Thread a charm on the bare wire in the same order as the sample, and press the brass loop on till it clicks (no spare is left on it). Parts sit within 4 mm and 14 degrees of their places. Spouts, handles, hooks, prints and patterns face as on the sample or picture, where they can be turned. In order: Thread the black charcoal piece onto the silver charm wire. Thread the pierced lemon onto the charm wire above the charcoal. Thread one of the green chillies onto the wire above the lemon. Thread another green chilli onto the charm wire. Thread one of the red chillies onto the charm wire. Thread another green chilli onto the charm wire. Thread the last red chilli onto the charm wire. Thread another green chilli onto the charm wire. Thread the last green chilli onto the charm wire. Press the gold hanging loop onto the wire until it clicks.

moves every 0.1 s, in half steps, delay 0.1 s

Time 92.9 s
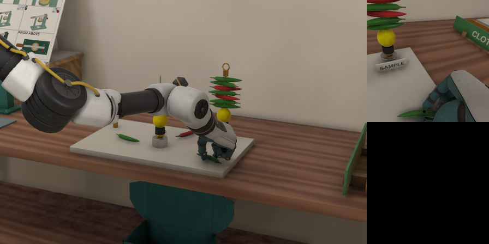C518 R520635600483588543593500537005t515532624i516560626m506543574r490540566l479539560e441579522

Rt499504500i500494500
Rt500503499i500495498r500500499
Rt500508497i501491496m500500498r500500497l500500498
Rt501512496i502489495m500500497
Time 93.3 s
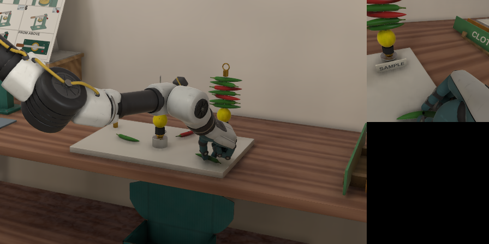C518 R520635600483588543593500537002t515533625i516556627m506543574r490540566l479539560e441579522

Rm500500497r500500497l501500497
Rt502512496i502489496m500500497r500500497
Rm500500497r500500497l501501498
Rm500500497r500500497l500500498
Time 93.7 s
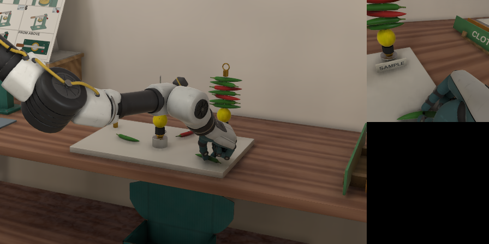C518 R520635600483588543593500537000t515534624i516555625m507544571r490540562l479540556e441579522

R498494500
R498482502m500500497r500501497l500500498
R496466504
R492440515500496500500m500500497r500501498l500501498
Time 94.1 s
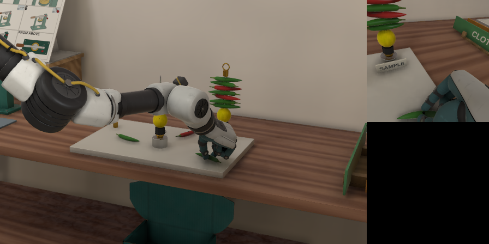C518 R520634600483588543593500537000t515535624i516555625m507544567r490540559l479540554e441579522

R491416525500494500500
R490398537500492500500m500501498r500501498l500501498
R487394543500490500500
R481392546500488502500
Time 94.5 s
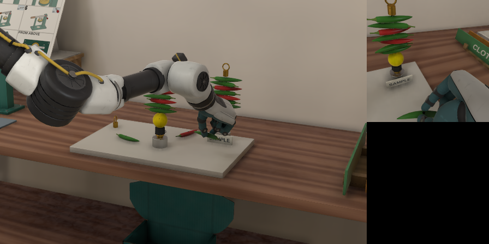C518 R519619605481588543591500540000t515535624i516555625m507544564r490541557l478541552e445575520

R475392545500488502500m500500499r499502500l500501500
R463398546502490500500
R450404547502490500500
R433414545500488500500
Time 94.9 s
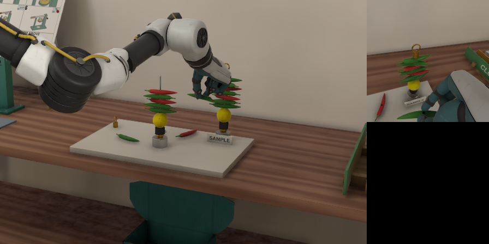C518 R514598615478588541588500548000t515535624i516555625m507545563r490543556l478542551e448570524

R419428543500488500500
R410454534500488500500
R413478524500488500500
R434498513
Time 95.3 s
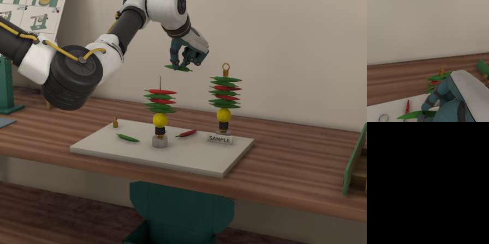C518 R498583623475588540584500554000t515535624i516555625m507545563r489543556l478542551e448570527

R461508506500494500500
R482508502
hold
R498498500500500502500
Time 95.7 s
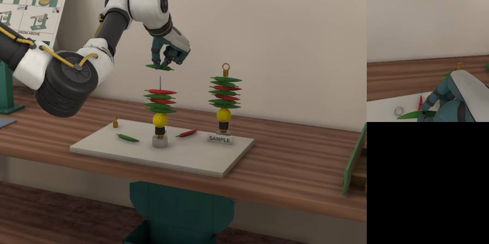C518 R489584625473588538581500558000t515535624i516555625m507545563r489543556l478542551e446573526

hold
hold
hold
R496500500500502500500
R496504500500504500500
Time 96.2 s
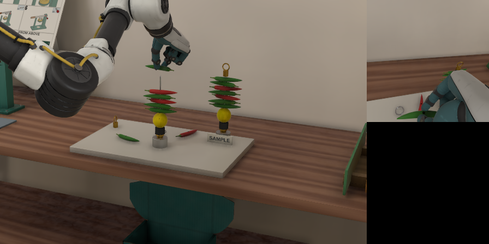C518 R489585625472588538581500558000t515535624i516555625m507545563r489543556l478542551e446573526

R496506500
R498508500500502498500
R498508500500502498500
R498508500500502500500
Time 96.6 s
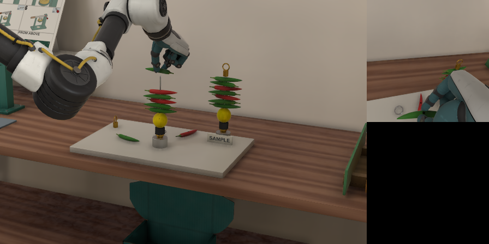C518 R489587625473588539583500556000t515535624i516555625m507545563r489543556l478542551e445574525

R498508500
R496508500
R496508500
R496508500
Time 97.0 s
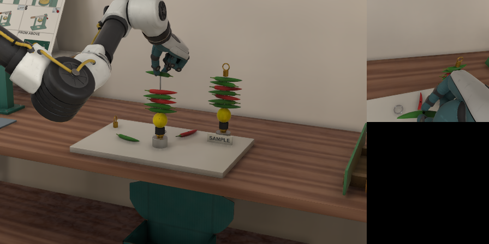C518 R489589625474588539583500556000t516535624i516555625m507545563r489543556l478542551e445575525

hold
R498500500
hold
hold
R498504500
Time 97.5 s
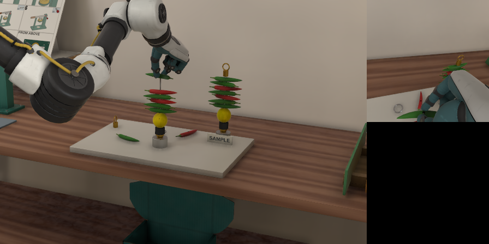C518 R489590625473588539583500556000t516535624i516555625m507545563r489543556l478542551e444576525

R498512500
R496524500
R496532502
R498528502
